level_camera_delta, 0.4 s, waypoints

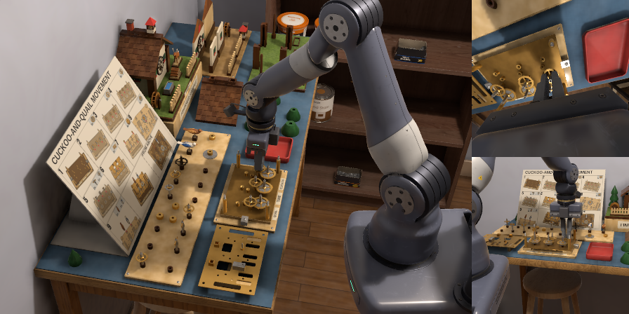R 65 1095 1242, 0 100 0, 21 0 98, 9. Camera 1160, 0 65 76, 100 0 0

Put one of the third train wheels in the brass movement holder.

R500497500500500500509
